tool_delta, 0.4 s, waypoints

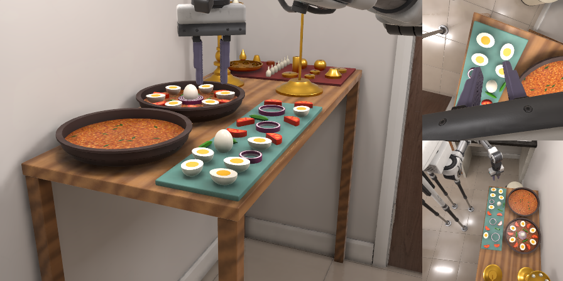R -3 198 858, 0 100 -1, -99 0 -10, 31. Base. Camera 411, -1 35 94, 100 2 0

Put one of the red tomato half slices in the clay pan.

R362456540500500549500
